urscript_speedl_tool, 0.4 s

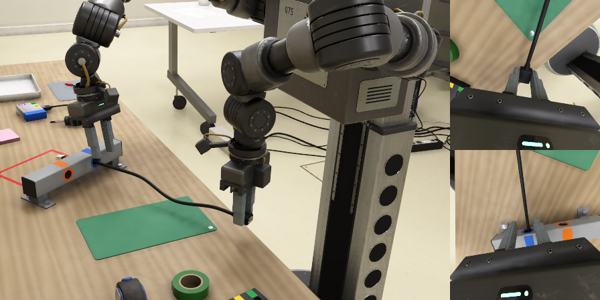R -257 522 1126, 17 98 -11, -53 0 -85, 34. L 56 547 904, 0 100 0, 50 0 87, 23. Camera 601, 2 41 91, 100 -4 0

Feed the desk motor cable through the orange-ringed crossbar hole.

speedl(in_tool([0.005, 0.001, 0.090, 0.01, -0.01, 0.00]), a=5) # right
rq_move(177) # right
speedl(in_tool([-0.162, -0.043, -0.007, 0.01, 0.01, 0.05]), a=5) # left
rq_move(255) # left
